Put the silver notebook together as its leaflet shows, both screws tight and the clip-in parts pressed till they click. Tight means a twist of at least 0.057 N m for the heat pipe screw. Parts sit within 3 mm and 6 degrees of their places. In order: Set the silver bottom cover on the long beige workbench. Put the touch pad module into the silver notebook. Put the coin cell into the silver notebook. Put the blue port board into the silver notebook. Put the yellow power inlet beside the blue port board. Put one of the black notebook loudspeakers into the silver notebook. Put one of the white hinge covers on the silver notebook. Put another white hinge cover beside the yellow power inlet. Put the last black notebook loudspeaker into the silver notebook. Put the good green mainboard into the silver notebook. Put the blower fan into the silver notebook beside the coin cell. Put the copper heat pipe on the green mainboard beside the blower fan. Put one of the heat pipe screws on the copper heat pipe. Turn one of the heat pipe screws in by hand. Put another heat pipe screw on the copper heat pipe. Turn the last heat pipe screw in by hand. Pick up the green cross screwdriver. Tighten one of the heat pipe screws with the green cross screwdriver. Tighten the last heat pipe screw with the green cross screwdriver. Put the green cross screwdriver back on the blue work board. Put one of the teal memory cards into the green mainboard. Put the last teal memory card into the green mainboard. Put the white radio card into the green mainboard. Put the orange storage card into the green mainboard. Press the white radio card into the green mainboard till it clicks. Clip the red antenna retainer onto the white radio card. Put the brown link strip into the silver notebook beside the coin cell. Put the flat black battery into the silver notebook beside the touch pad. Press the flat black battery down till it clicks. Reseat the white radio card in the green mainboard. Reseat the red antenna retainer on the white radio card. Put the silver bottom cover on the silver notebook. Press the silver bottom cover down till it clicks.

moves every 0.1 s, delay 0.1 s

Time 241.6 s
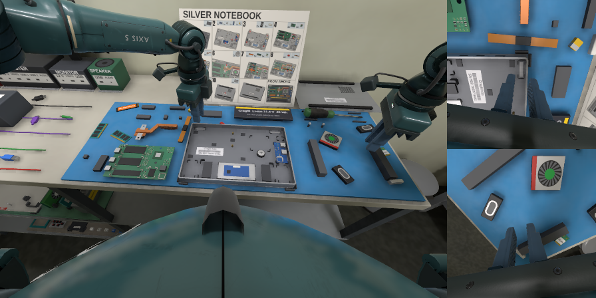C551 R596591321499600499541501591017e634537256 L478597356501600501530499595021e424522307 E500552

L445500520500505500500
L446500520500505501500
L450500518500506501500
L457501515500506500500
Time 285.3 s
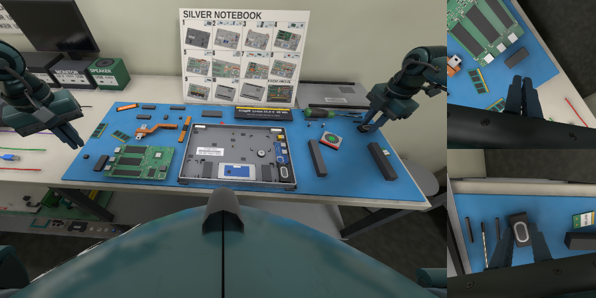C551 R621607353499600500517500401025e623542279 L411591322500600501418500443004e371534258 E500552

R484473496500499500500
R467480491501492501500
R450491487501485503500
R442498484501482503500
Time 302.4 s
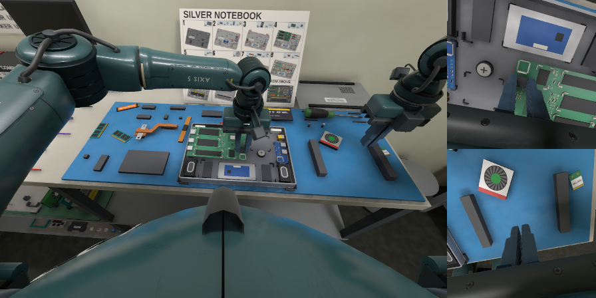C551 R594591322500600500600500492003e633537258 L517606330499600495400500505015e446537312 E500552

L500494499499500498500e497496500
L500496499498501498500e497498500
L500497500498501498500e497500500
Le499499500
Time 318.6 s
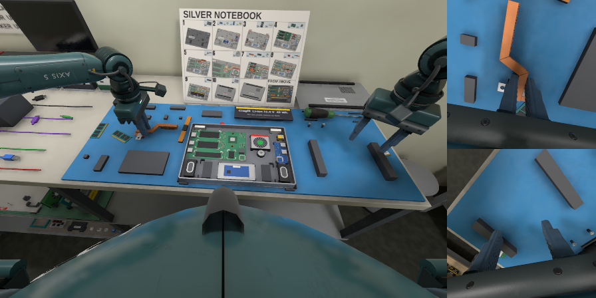C551 R594591322499600499418500558060e633538258 L441608351501600501494501400011e394536293 E500552

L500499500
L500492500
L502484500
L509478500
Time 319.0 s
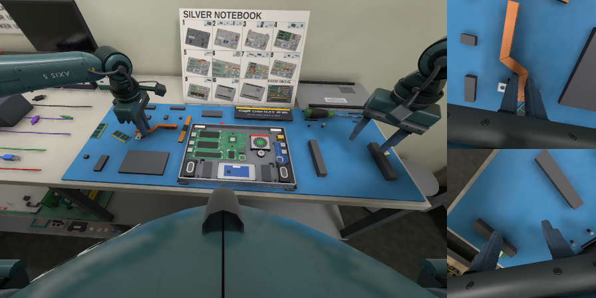C551 R594591322499600499418500558060e633538258 L441605351501600501494501400011e394535293 E500552

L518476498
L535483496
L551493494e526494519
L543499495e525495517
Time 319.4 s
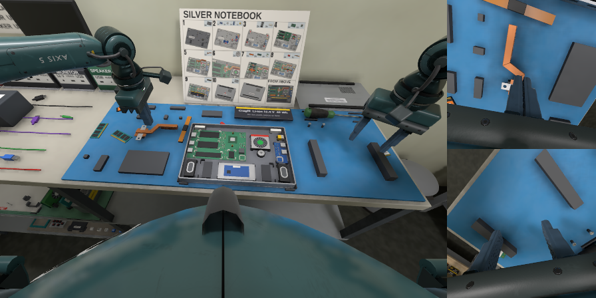C551 R594591322499600499418500558060e633538258 L450597350501600501494501400000e397532296 E500552

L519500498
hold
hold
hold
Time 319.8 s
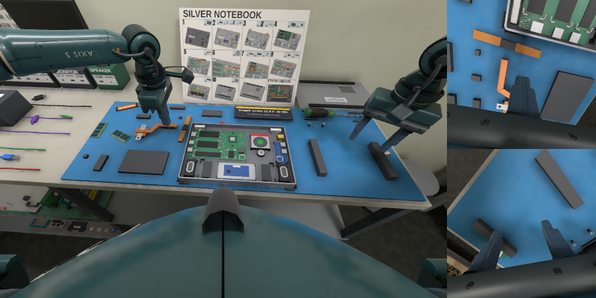C551 R594590322499600499418500558060e633538258 L461597348501600501494501400000e404530300 E500552

L494500501
L487500501
L479500501
L474500502
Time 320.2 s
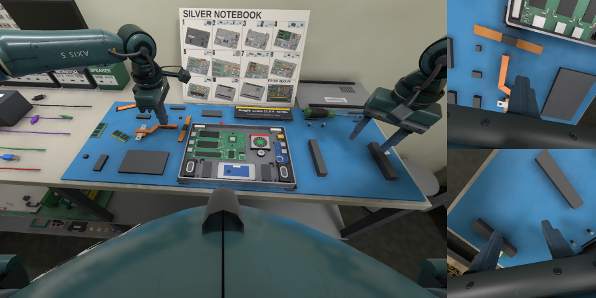C551 R594590322499600499418500558060e633538258 L457597349501600501494501400000e400531298 E500552

L470501503
L468502503500500500519
L475507502
L485510502
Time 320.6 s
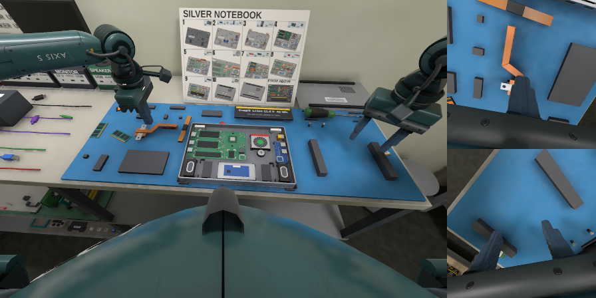C551 R594590322499600499418500558060e633538258 L445597350501600501494501400000e395531294 E500552

L494507501
L498502500
hold
L500500500
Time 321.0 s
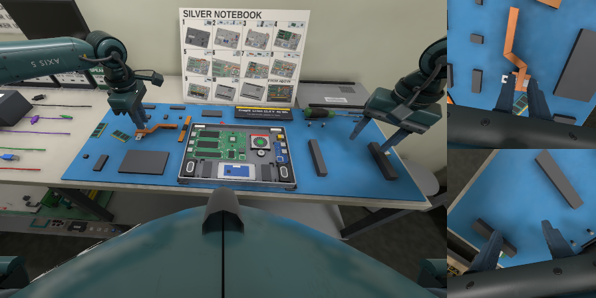C551 R594590322499600499418500558060e633538258 L441600350501600501494501400019e393533292 E500552

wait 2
L500500500500499501500
hold
L501500500500499501500
hold
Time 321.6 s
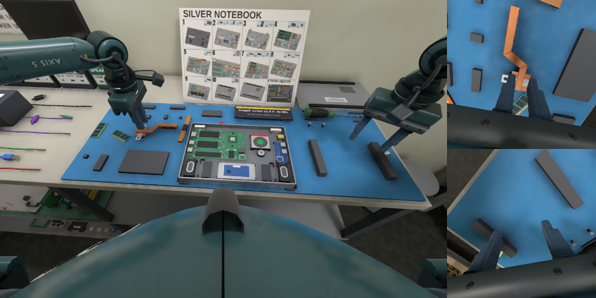C551 R594590322499600499418500558060e633538258 L441600350499600501495501400019e394533293 E500552

hold
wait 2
L499500500
L499500500500500501500
hold
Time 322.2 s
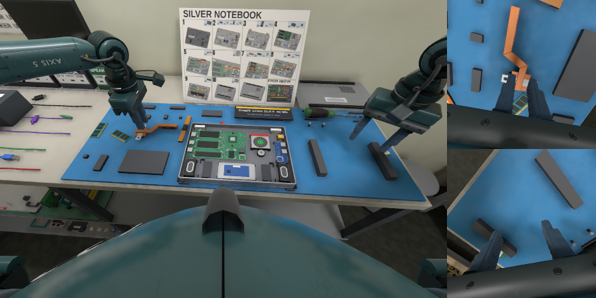C551 R594590322499600499418500558060e633538258 L441600350499600501496501400019e394533293 E500552

hold
L500508500500500499500
L500516500
L499517500500500499500
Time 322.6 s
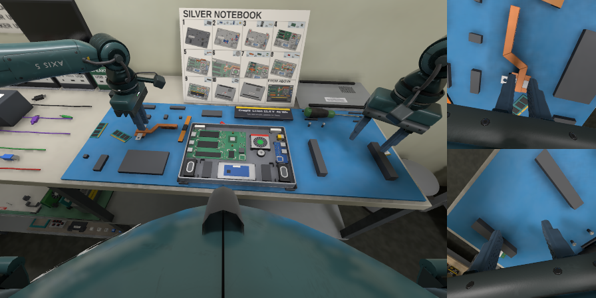C551 R594590322499600499418500558060e633538258 L441602350499600501496501400019e394533293 E500552

L500513500
L500508500
L500505499
L500502500
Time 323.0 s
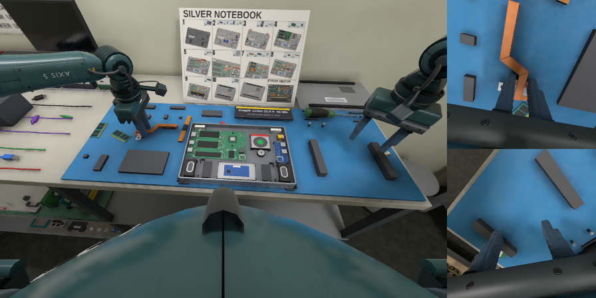C551 R594590322499600499418500558060e633538258 L441607350500600501496501400019e394536293 E500552

L500501500501500500481
hold
L500500501500500500500
hold
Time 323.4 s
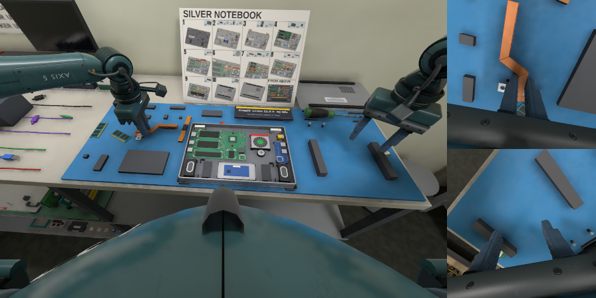C551 R594590322499600499418500558060e633538258 L441607350500600502495502400011e394536293 E500552

L500499500
L500493500
L501484500
L508477499e503486501
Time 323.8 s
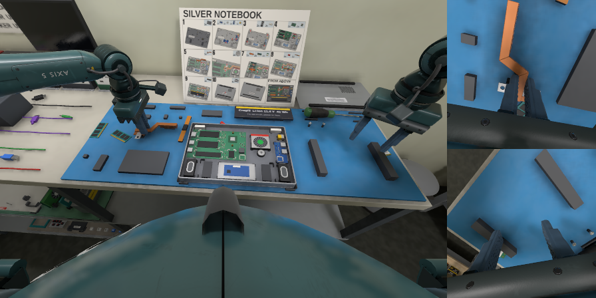C551 R594590322499600499418500558060e633538258 L441605350500600502495502400011e394536293 E500552

L519475498
L536483496
L551493494
L559498494
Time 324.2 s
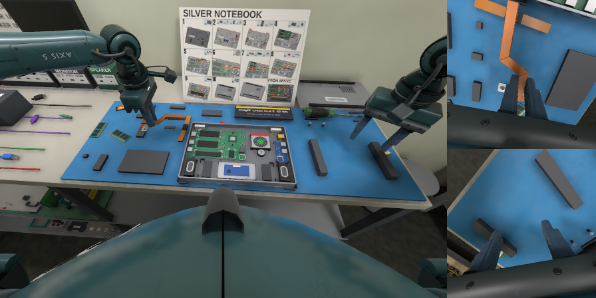C551 R594590322499600499418500558060e633538258 L453597349500600501495501400011e398530296 E500552

L561499493500501499500
L561500493
L561500493
L562500493e548498517
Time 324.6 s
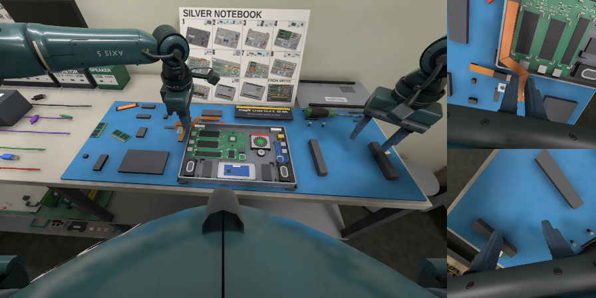C551 R594590322500600499418500558060e633538258 L480596345500600501495501400011e414530305 E500552

L561500493500501500500e551498514
L556500494
L550501494
L537504496500500499500
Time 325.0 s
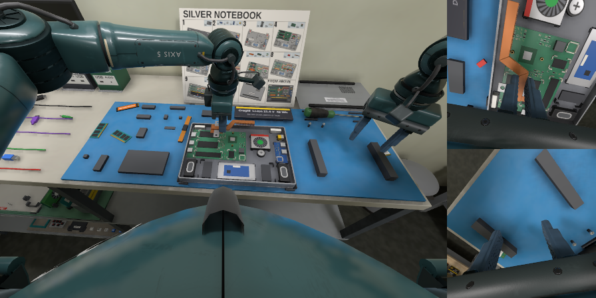C551 R594590322499600499418500558060e633538258 L508597342500600500494500400011e440531311 E500552

L525506497
L513504499
hold
L500500500
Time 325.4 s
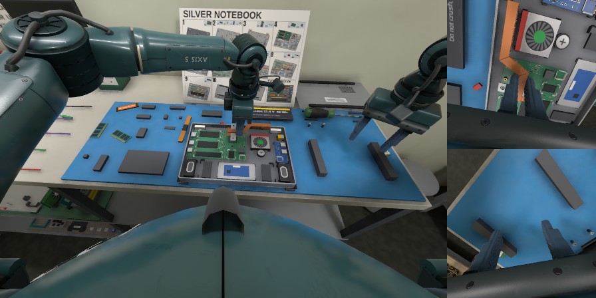C551 R594590322499600499418500558060e633538258 L515599341500600500494500400011e446533312 E500552

hold
L500501500
L499507500501500500500
L499514500
L499515500501500500500
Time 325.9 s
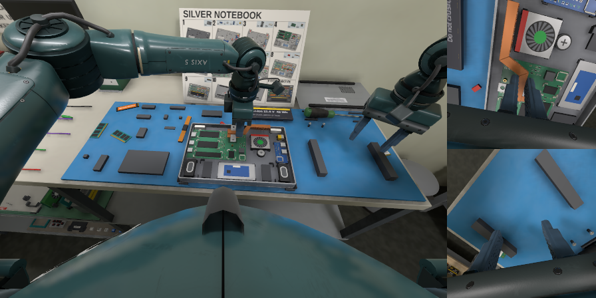C551 R594590322499600499418500558060e633538258 L515602341500600501494501400011e446534312 E500552

L500512500
L500507500
L500505500
L499504500
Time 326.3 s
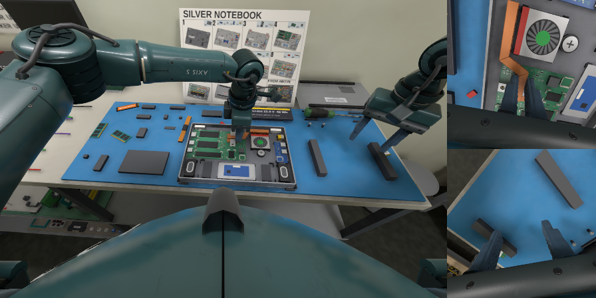C551 R594590322499600499418500558060e633538258 L515606341500600502494502400011e446536312 E500552

L500504500
L500505500
L499507499
hold
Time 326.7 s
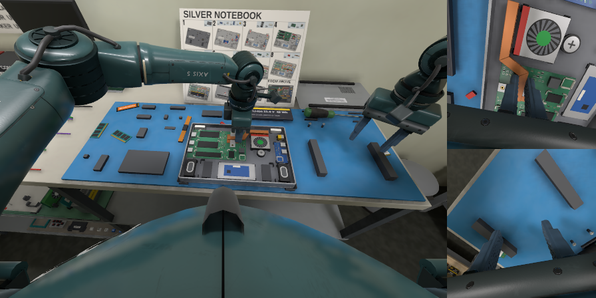C551 R594590322499600499418500558060e633538258 L515606341500600502494502400011e446536312 E500552

hold
L499506500
L500504500
L500503500
L500502500500501500510
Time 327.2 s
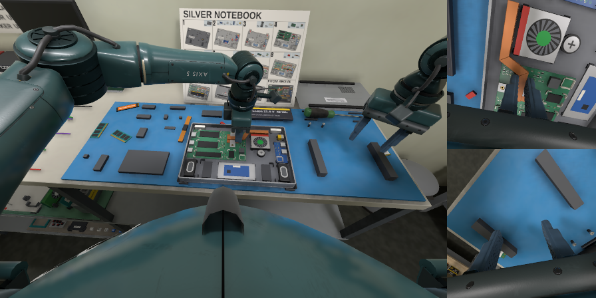C551 R594590322499600499418500558060e633538258 L515606341501600502494502400011e446536312 E500552

L500502500500501500505
hold
hold
R500500502500499500460 L499500499
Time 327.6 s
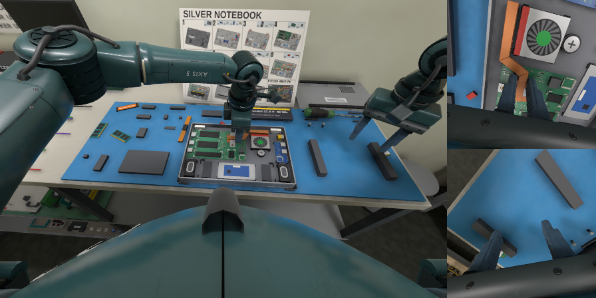C551 R594590322499600499418500558060e633538258 L515606341501600502493502400016e446536312 E500552

R498502511500495500460 L499493499
R495504521500491500461 L498484500
R492506531500487500500 L489478499
R491507538500484500500 L476477496
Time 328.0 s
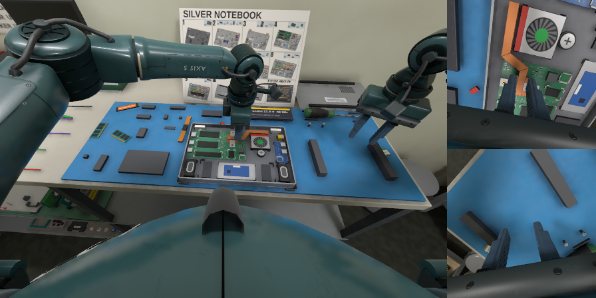C551 R592591328499600499413500549032e631538262 L514602341501600502493502400016e445534312 E500552

R490508543500481499500 L459484492
R490508545501480499500 L446491490
R491508542501480500500 L440496489499499500500
R492509536501481500500 L439497488e444493480
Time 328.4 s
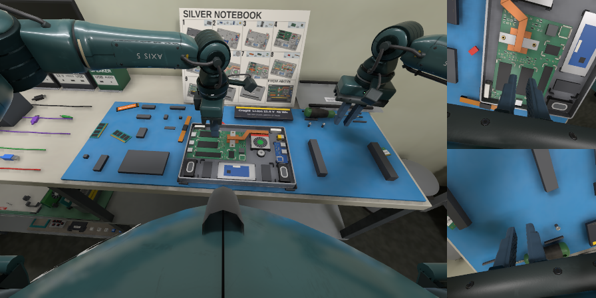C551 R588595349499600499402499519016e621539282 L491595337501600502494502400016e422529308 E500552

R495511526501488499500 L438497488
R497512515 L438496488
R499508507500499500500 L437496488
L437496488
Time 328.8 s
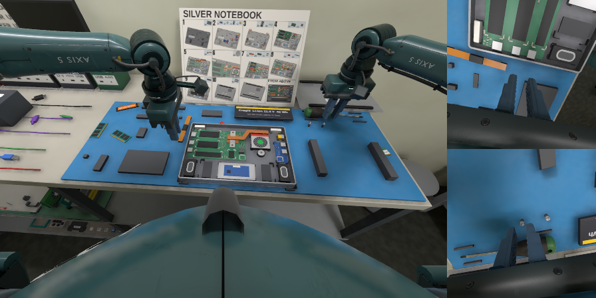C551 R586599357500600499400500508016e615541288 L467594333501600502494502400016e403527299 E500552

L438497488
L438497488e462503457
L438497489499500500500e467504456
L439496489e471508455
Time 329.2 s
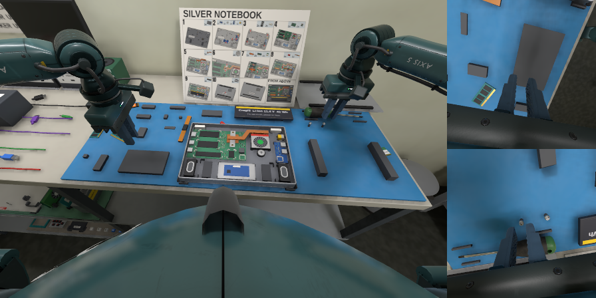C551 R586599357499600499400499508016e615541288 L439592328501600502494502400016e383529281 E500552

L443496490e477508458
L449497491499500501500
L458498492
L468498495
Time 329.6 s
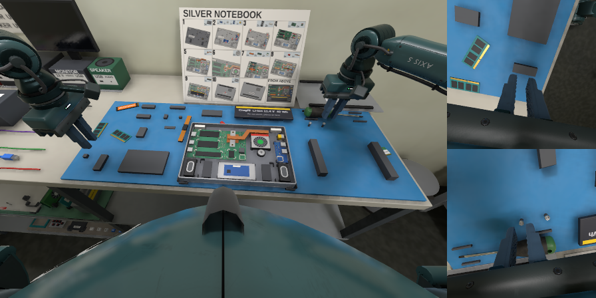C551 R586599357499600499400499508016e615541288 L415590323501600501494501400016e373532262 E500552

L483499497
L495500499
hold
hold
R500508500e500499500
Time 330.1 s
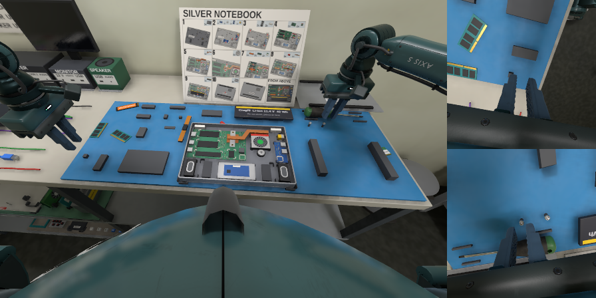C551 R586599357499600499400499508016e615541288 L409590322500600501494501400016e371534257 E500552

R500516500500500501500
R500516500
R500513500
R500508500
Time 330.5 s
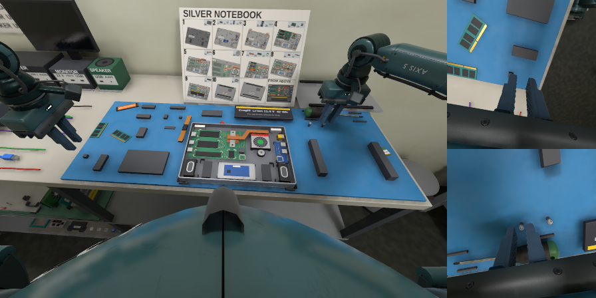C551 R586605357498600499400499508016e615542288 L409590322500600501494501400016e371534257 E500552

R500504500
R500502500
R500501500500500500484
hold
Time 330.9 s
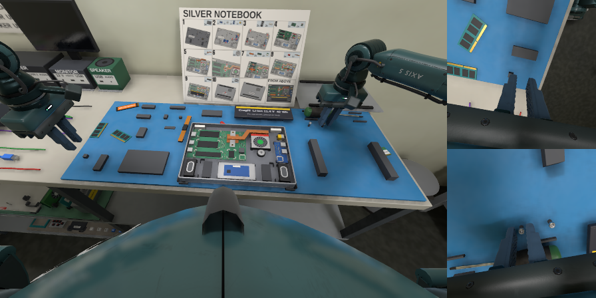C551 R586607357499600499400499508016e615543288 L409590322500600501494501400016e371534257 E500552

hold
hold
R500499500
R500493500
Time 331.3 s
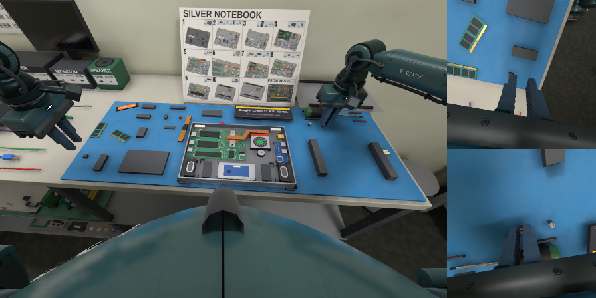C551 R586607357499600499400499508008e615543288 L409590322500600501494501400016e371534257 E500552

R499486499
R494479498
R486476496500498500500
R470483491500491500500
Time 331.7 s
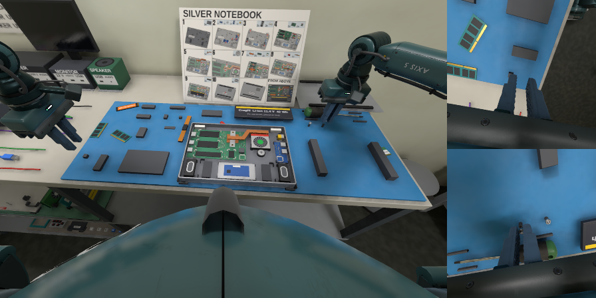C551 R585601357498600499400498508007e615541288 L409590322500600501494501400016e371534257 E500552

R456492487500484500500
R447498485500482500500
R445500484500482500500
R444500483499482500500
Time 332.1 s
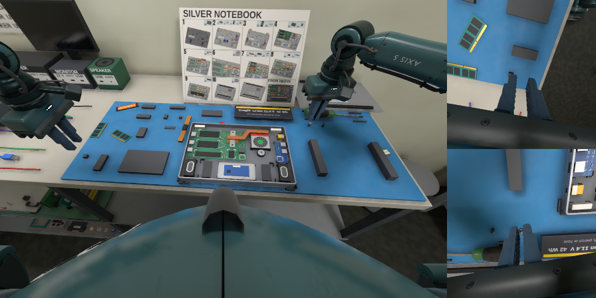C551 R565596351499600499401499485007e610539293 L409590322500600501494501400016e371534257 E500552

R443500482499482500500e478498517
R444500482500483501500e476496517
R445500483500483501500
R444500484500483500500
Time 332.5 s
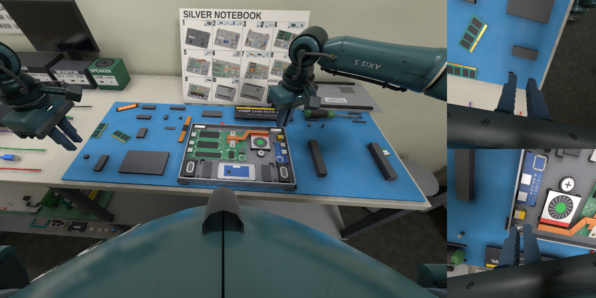C551 R540597343499600499409499459008e599539301 L409591322500600501494501400016e371534257 E500552

R445500484500483500500
R450501485500482500500
R457502487500483501500
R469506491500490501500
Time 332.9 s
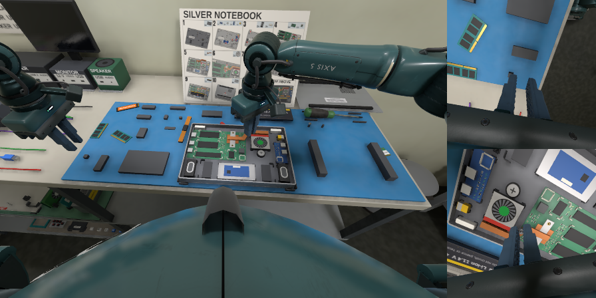C551 R519597337500600499421500439008e587539307 L409591322500600501494501400016e371534257 E500552

R481509494
R491507497
hold
hold
